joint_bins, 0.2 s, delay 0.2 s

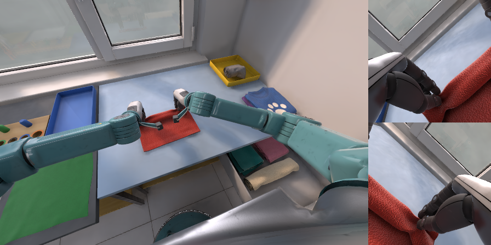R joints 55 37 -57 112 9 -69 61, 601 -142 750, 28 7 -96, 96 6 29, 0, tips 15 36 126, 22 50 125, 4 50 127. L joints 84 22 -95 104 13 -77 93, 593 23 749, 28 -6 -96, -96 5 -28, 0, tips 15 -38 125, 22 -52 126, 5 -50 125. Torso joints 164. Base. Head -20 54. Camera 202 -25 1205, 55 -20 -81, -34 -94 0

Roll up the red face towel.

108 133 126 137 78 139 150 0 128 128 128 128 128 128 128 128 128 121 127 113 137 88 110 143 0 128 128 128 128 128 128 128 128 128 127 128 128 128 128 128
